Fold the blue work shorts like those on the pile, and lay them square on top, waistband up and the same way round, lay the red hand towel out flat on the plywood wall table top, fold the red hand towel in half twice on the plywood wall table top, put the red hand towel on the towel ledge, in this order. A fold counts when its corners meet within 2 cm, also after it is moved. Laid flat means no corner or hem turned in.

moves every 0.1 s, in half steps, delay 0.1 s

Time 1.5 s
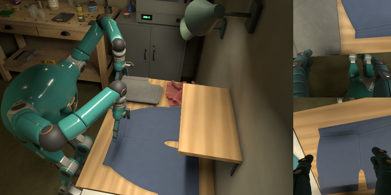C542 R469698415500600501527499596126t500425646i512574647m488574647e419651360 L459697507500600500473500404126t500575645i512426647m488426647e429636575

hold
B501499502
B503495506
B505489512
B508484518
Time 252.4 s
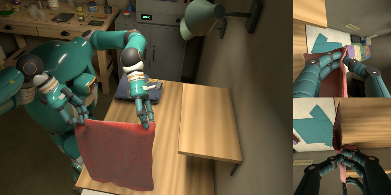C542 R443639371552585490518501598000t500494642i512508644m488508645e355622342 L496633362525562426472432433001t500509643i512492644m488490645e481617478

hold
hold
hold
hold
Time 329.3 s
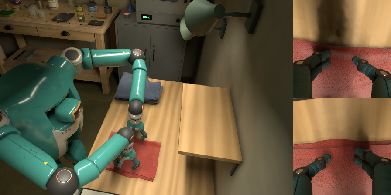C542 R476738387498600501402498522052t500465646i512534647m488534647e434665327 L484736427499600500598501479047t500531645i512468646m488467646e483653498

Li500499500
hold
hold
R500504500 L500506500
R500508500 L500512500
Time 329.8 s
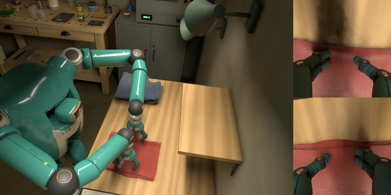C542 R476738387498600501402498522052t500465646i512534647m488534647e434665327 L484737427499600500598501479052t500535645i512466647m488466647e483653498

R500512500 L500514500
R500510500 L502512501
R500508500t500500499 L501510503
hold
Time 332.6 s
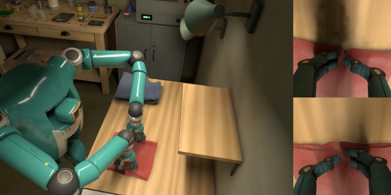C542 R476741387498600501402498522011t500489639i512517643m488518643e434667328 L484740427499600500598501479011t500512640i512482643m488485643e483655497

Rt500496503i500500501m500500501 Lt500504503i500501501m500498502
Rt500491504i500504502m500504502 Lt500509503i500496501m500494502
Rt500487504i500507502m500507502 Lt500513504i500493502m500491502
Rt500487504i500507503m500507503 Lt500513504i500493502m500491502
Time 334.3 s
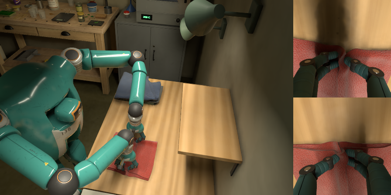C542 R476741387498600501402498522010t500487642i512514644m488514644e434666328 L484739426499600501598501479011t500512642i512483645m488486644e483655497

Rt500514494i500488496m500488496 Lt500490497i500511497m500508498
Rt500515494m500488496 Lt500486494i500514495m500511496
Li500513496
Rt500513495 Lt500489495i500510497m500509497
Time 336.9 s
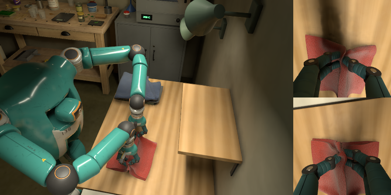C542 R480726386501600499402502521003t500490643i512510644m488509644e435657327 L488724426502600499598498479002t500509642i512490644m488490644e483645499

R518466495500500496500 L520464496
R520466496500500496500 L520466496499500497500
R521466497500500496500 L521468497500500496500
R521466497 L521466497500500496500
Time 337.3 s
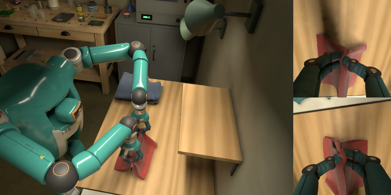C542 R484718385505600499402505521003t500489643i512510644m488509644e436653327 L493716425505600499598495479002t500509643i512490645m488491644e483641499

R520466496500500496500 L521466497500500496500
R520466496498500495500 L521466497500500496500
R520464496498500495500 L520466496498500495500t500477487
R519466498498500495500 L520466496499500493500m500518492
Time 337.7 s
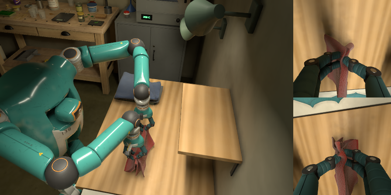C542 R489710384508600498403509521003t500489643i512510644m488509644e437648328 L497708424509600498597491479002t500509643i512490645m488491644e482637500

R517470497499500493500 L517468497501500494500
R515474496501500494500 L516474499500500496500i500518491
R512478497500502496500 L514480498500500496500m500519491
R510484498 L510484498
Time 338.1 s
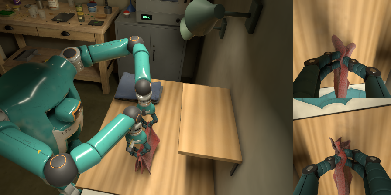C542 R492704384513599498403513521003t500489643i512510644m488508644e437646328 L501703424512599498597487479002t500509643i512490645m488491645e482635500

R505492498 L504492500
L502500501498500499500
L500502500
hold
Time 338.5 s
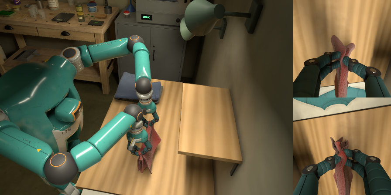C542 R493702384513599497403513522003t500489643i512510644m488508644e437644328 L502701424514599497597486479002t500509643i512490645m488491645e482634500

L500500500
hold
hold
R500502500
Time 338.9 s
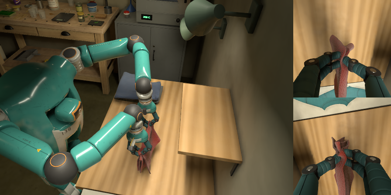C542 R493702384513599497403513522003t500489643i512510644m488508644e437644328 L502701424514599497597486479002t500509643i512490645m488491645e482634500

hold
hold
hold
hold
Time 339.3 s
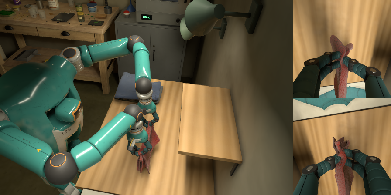C542 R493703384513599497403513522003t500489643i512510644m488508644e437645328 L502701424514599497597486479002t500509643i512490645m488491645e482634500

hold
hold
hold
hold
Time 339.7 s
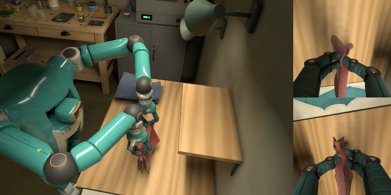C542 R493703384513599497403513522003t500489643i512510644m488508644e437645328 L502701424514599497597486479002t500509643i512490645m488491645e482634500

hold
hold
hold
hold
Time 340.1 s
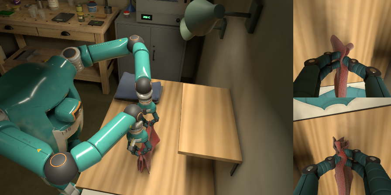C542 R493703384513599497403513522003t500489643i512510644m488508644e437645328 L502701424514599497597486479002t500509643i512490645m488491645e482634500

hold
hold
hold
hold
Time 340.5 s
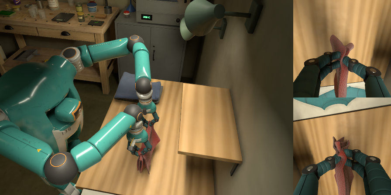C542 R493703384513599497403513522003t500489643i512510644m488508644e437645328 L502701424514599497597486479002t500509643i512490645m488491645e482634500

hold
hold
hold
hold
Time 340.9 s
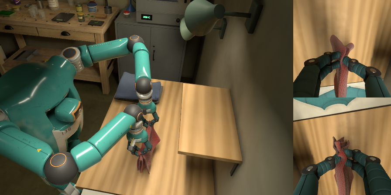C542 R493703384513599497403513522003t500489643i512510644m488508644e437645328 L502701424513599497597486479002t500509643i512490645m488491645e482634500

hold
hold
hold
hold
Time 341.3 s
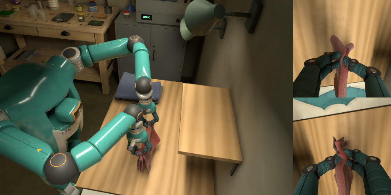C542 R493703384513599497403513522003t500489643i512510644m488508644e437645328 L502701424513599497597486479002t500509643i512490645m488491645e482634500

hold
hold
R491506500499500497500 L492506503
R484512501500500496500e494500488 L485512504501500498500
R476520504500500496500e492502485 L475520506500500496500
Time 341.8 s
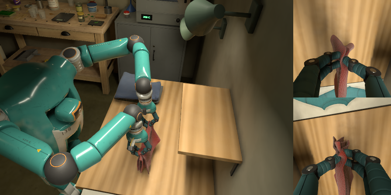C542 R492703384514599497403514522003t500489643i512510644m488508644e437645328 L501701424514599497597486479002t500509643i512490645m488491645e482634500

R471522504500500496500 L470524508500500496500
R467524504500500496500 L467524509500500496500
R467524504500500496500 L468524507500500496500
R467524504500500496500 L466524506500500496500
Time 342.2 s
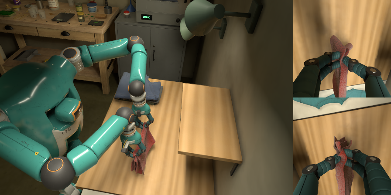C542 R486708385517598497404517521003t500489643i512510644m488508644e435646325 L495706425517599497596483479002t500509643i512490645m488491644e482636502

R466522506498500495500 L466524506500500496500e500504504
R466522506 L466522506
R466522506499500497500 L465522508499498497500
R466522506500500496500 L465522508497498496500
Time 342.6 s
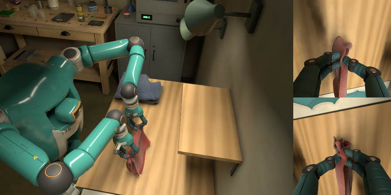C542 R479713386520598496404521521003t500489643i512510644m488508644e434649322 L488711427520598497596480479002t500509643i512490645m488491644e482637502

R467520504500500496500 L466520506500500496500
R471518504 L471516504
R480514504499500497500 L480512504499500497500
R490506502 L489508504
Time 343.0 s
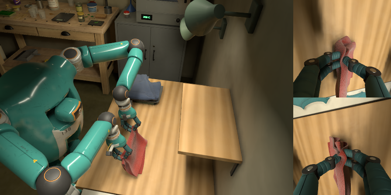C542 R472717387523597496405523521003t500489643i512510644m488508644e432652320 L481716428523597496595477479002t500509643i512490645m488491644e482640502

L496502503500500500500
hold
hold
hold
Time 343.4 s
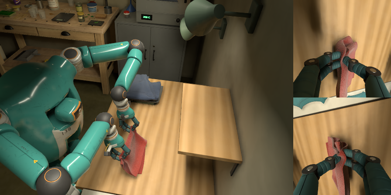C542 R470718387524597495405524521003t500489643i512510644m488508644e432652320 L479717428524597496595476479002t500509643i512490645m488491644e482641502

R497500501 L499502502
R493504501 L495506502
R488510503501502498500 L488510503501500498500
R480516504500502496500 L479514503
R473520505 L473520505499500497500
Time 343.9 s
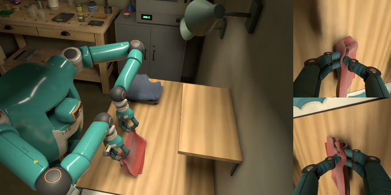C542 R469719388524597495405525521003t500489643i512510644m488508644e432653320 L478718428524597496595475479002t500509643i512490645m488491644e482642502

R473522505500500496500 L471524506500500496500
R475522506500500496500 L471524506500500496500e503516488
R473522505500500496500 L473522505500500496500e503514488
R473522505500500496500 L473524505499500497500e502520490
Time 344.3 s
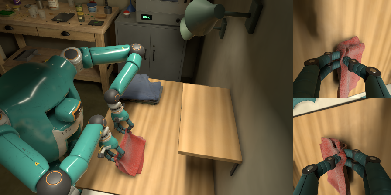C542 R463724389527596495406528521002t500489643i512510644m488508644e431656320 L472722430527596495594472479002t500509643i512490645m488491644e483646500

R475526506 L473526505499500497500
R478526505499500497500 L475526506500500496500
R476524504500500496500 L478526505500500496500
R476526504500500496500 L476528504499500497500
